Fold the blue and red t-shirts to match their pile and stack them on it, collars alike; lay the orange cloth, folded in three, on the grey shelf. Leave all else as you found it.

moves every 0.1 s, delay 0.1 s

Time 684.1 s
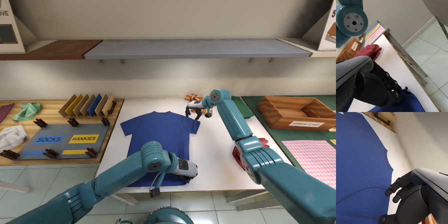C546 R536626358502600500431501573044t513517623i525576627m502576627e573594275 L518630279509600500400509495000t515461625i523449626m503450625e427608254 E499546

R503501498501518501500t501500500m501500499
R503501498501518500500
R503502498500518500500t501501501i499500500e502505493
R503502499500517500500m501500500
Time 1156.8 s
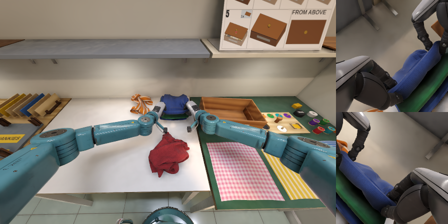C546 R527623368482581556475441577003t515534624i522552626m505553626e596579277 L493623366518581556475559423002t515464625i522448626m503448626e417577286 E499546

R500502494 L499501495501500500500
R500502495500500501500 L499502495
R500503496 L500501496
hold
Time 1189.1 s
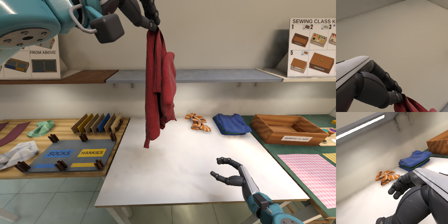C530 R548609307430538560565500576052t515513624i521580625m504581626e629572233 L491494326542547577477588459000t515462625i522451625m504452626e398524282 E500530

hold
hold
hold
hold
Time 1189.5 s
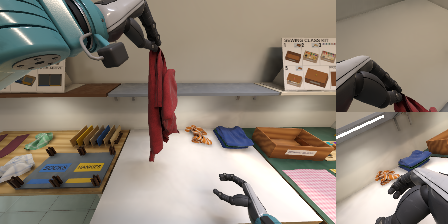C528 R549610307430538560565500576052t515513624i521580625m504581626e629573233 L491495326543547577477588459000t515462625i522451625m504452626e398525282 E500528

hold
hold
hold
hold
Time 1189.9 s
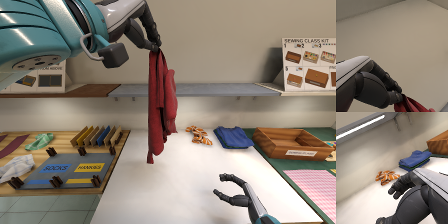C528 R549610307430538560565500576052t515513624i521580625m504581626e629573233 L491495326543547577477588459000t515462625i522451625m504452626e398525282 E500528

hold
hold
hold
hold
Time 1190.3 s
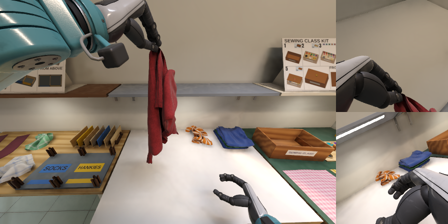C528 R549610307430538560565500576052t515513624i521580625m504581626e629573233 L491495326543547577477588459000t515462625i522451625m504452626e398525282 E500528

hold
hold
hold
hold
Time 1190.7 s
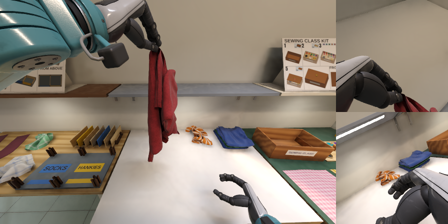C528 R549610307430538560565500576052t515513624i521580625m504581626e629573233 L491495326543547577477588459000t515462625i522451625m504452626e398525282 E500528

hold
hold
hold
hold
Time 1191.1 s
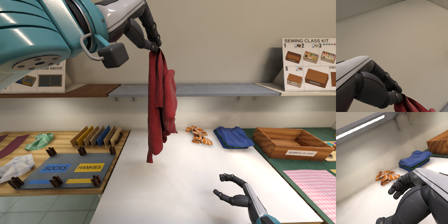C528 R549610307430538560565500576052t515513624i521580625m504581626e629573233 L491495326543547577477588459000t515462625i522451625m504452626e398525282 E500528

hold
hold
hold
hold
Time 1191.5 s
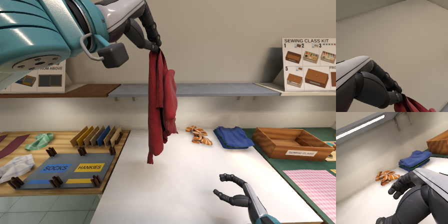C528 R549610307430538560565500576052t515513624i521580625m504581626e629573233 L491495326543547577477588459000t515462625i522451625m504452626e398525282 E500528

hold
hold
hold
hold
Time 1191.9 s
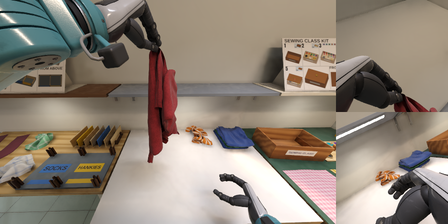C528 R549610307430538560565500576052t515513624i521580625m504581626e629573233 L491495326543547577477588459000t515462625i522451625m504452626e398525282 E500528

hold
hold
hold
hold
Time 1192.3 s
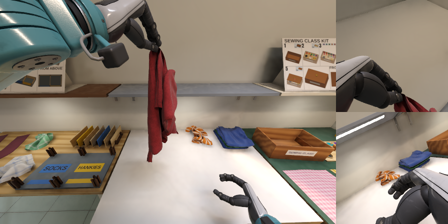C528 R549610307430538560565500576052t515513624i521580625m504581626e629573233 L491495326543547577477588459000t515462625i522451625m504452626e398525282 E500528

hold
hold
hold
hold
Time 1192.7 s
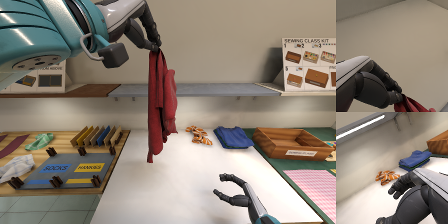C528 R549610307430538560565500576052t515513624i521580625m504581626e629573233 L491495326543547577477588459000t515462625i522451625m504452626e398525282 E500528

hold
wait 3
R499496501502497498500t500502500i500498500m500498500
R498492502504495495500t501503500m500499500
R497489503507492493500t501513499i500492499m500495499
